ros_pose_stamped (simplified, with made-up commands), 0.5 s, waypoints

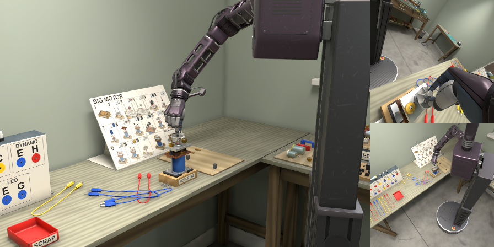R 388 -279 183, 0 0 -100, 9 100 0, 4, tips 12 27 104, 13 50 105, 5 38 52, -9 36 47, -18 35 43. Base. Camera 66 1108 599, 20 -94 -26, -98 -21 0
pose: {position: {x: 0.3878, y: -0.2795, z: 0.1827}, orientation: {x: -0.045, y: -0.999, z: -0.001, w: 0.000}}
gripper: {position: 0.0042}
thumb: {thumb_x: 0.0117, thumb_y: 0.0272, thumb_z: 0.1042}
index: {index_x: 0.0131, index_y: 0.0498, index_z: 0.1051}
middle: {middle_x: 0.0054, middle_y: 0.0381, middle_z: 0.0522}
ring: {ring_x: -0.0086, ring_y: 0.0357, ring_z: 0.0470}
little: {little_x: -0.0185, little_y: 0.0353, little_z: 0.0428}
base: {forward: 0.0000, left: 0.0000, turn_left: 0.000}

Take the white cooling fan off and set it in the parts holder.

pose: {position: {x: 0.3871, y: -0.2819, z: 0.1908}, orientation: {x: -0.067, y: -0.998, z: 0.002, w: 0.000}}
gripper: {position: 0.0000}
thumb: {thumb_x: 0.0156, thumb_y: 0.0418, thumb_z: 0.0994}
index: {index_x: 0.0151, index_y: 0.0368, index_z: 0.1001}
middle: {middle_x: 0.0054, middle_y: 0.0382, middle_z: 0.0522}
ring: {ring_x: -0.0089, ring_y: 0.0352, ring_z: 0.0474}
little: {little_x: -0.0182, little_y: 0.0355, little_z: 0.0429}
